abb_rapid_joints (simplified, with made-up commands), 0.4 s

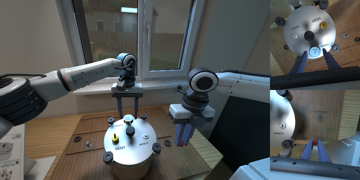R joints 112 52 -96 116 107 -94 -116, 391 -212 179, 0 0 -100, 0 -100 0, 21. L joints 104 3 -86 61 -80 100 -126, 520 -5 214, 1 0 -100, 9 100 0, 60. Torso joints 361. Base. Camera 162 -8 514, 91 -7 -41, -8 -100 0
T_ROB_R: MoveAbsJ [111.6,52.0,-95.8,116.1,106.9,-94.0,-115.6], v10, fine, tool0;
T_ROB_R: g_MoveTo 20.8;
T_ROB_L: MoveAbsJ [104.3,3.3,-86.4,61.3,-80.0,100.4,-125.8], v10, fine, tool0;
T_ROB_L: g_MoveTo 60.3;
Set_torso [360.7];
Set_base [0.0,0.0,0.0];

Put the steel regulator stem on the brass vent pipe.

T_ROB_R: MoveAbsJ [112.7,35.5,-93.3,106.0,110.6,-94.3,-108.9], v300, fine, tool0;
T_ROB_R: g_MoveTo 0.0;
T_ROB_L: MoveAbsJ [108.0,14.2,-88.8,73.8,-78.9,99.2,-104.3], v200, fine, tool0;
T_ROB_L: g_MoveTo 40.3;
Set_base [0.0,0.1,0.0];
